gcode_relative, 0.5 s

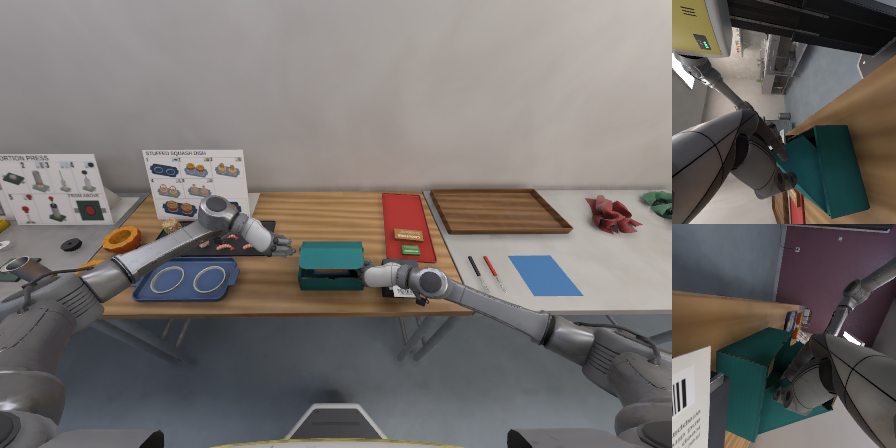R 547 -85 1009, 84 29 -46, -32 95 0, 0, tips 17 43 133, 18 56 135, 7 48 67, -11 47 60. L 578 149 1061, 40 -62 -67, 79 60 -8, 11, tips 15 -32 134, 16 -70 136, 7 -47 80, -11 -43 71. Base. Head 0 46. Camera 136 0 1624, 70 0 -72, 0 -100 0

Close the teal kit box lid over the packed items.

T1 G91 G1 X0.4 Y-0.8 Z-0.3 A0.0 B0.0 C0.0 S0.2
T1 M100 (index) -0.1 -1.5 -0.8
T2 G91 G1 X59.2 Y-54.2 Z-10.3 A1.0 B6.6 C-15.2 S10.1
